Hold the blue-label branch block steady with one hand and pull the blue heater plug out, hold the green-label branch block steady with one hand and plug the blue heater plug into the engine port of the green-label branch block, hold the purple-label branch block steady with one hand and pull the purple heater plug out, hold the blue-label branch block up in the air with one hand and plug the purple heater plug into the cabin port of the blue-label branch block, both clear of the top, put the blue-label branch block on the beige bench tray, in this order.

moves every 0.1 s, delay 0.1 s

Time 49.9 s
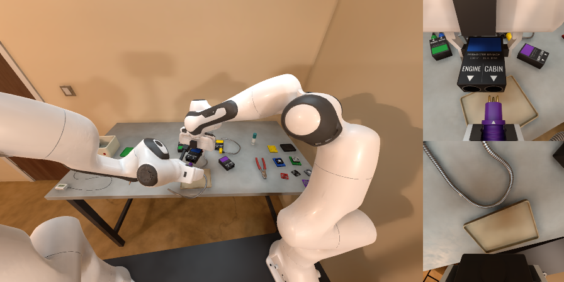C537 R478637400491597478593500463060e566544336 L471634373528565571593500463021e397533281

L503500509501501499500
L504500509
L503499507
R497500496499500500500 L503499509
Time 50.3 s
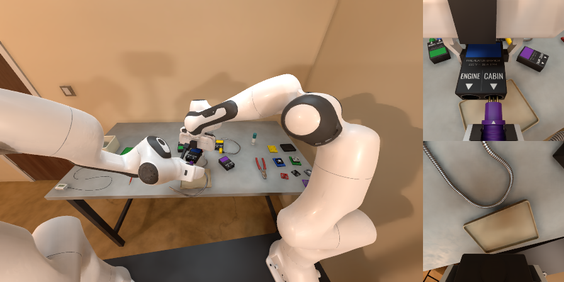C537 R478637400491597478593500463060e566544336 L472634376529564571593499463021e400533283

R495501492 L503498511501500499500
R494501490 L503498512
R494500490499500501500 L503497512502499499500
R493501489 L503497513
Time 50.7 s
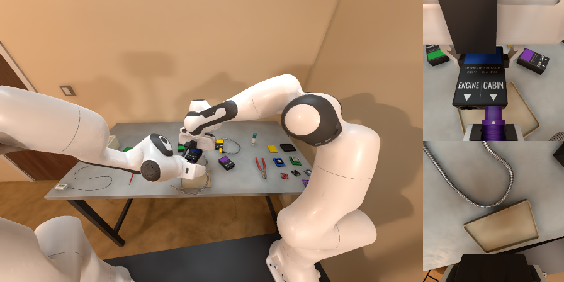C537 R478637400491597478593500463060e566544336 L473634378530564571593499462021e402533285

R493502487498499500500 L504497514
R493502487 L504497516
R493502487 L504497517
L503497515
